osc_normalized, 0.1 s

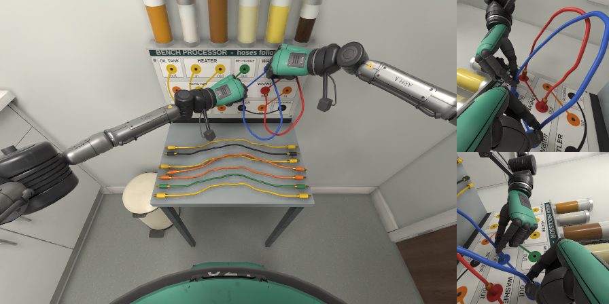R 636 -132 248, 69 16 -70, 5 96 27, 0, tips 11 38 124, 17 52 126, 6 44 64, -9 41 58, -21 40 52. L 636 -47 170, 68 -38 -63, -6 82 -57, 0, tips 15 -36 124, 16 -54 126, 6 -44 65, -10 -41 59, -21 -40 53. Base. Head 0 50. Camera 101 0 579, 60 0 -80, 0 -100 0

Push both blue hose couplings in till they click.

[0.004, 0.001, 0.002, 0.000, 0.000, 0.000, 1.00, 0.000, 0.000, 0.000, 0.000, 0.000, 0.000, 0.000, 0.000, 0.000, -0.006, 0.003, -0.003, -0.002, 0.006, -0.005, 0.019, 0.005, -0.001, 0.000, 0.000, 0.000, 1.00, 0.000, 0.013, 0.007, -0.003, -0.012, 0.006, 0.000, 0.000, 0.000, 0.003, -0.001, 0.006, -0.003, -0.001, 0.009, 0.000, 0.000, 0.000, 0.000, 0.000]
